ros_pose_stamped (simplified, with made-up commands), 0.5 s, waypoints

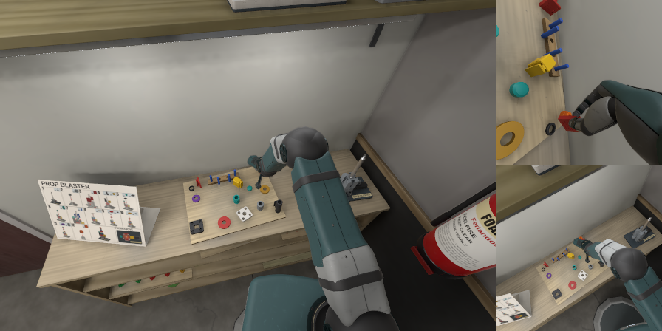R 667 256 95, 41 -26 -87, 56 83 1, 0, tips 15 37 124, 16 54 125, 6 45 64. Base. Head 11 51. Camera 15 188 927, 61 12 -78, 19 -98 0
pose: {position: {x: 0.6666, y: 0.2557, z: 0.0955}, orientation: {x: 0.283, y: 0.926, z: -0.067, w: 0.242}}
gripper: {position: 0.0000}
thumb: {thumb_x: 0.0147, thumb_y: 0.0365, thumb_z: 0.1240}
index: {index_x: 0.0163, index_y: 0.0539, index_z: 0.1252}
middle: {middle_x: 0.0064, middle_y: 0.0447, middle_z: 0.0639}
base: {forward: 0.0000, left: 0.0000, turn_left: 0.000}
head: {pan: 0.189, tilt: 0.895}

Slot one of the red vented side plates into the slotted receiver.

pose: {position: {x: 0.6450, y: 0.0537, z: 0.1480}, orientation: {x: 0.421, y: 0.872, z: -0.099, w: 0.230}}
thumb: {thumb_x: 0.0167, thumb_y: 0.0493, thumb_z: 0.1193}
index: {index_x: 0.0182, index_y: 0.0420, index_z: 0.1208}
middle: {middle_x: 0.0064, middle_y: 0.0447, middle_z: 0.0637}
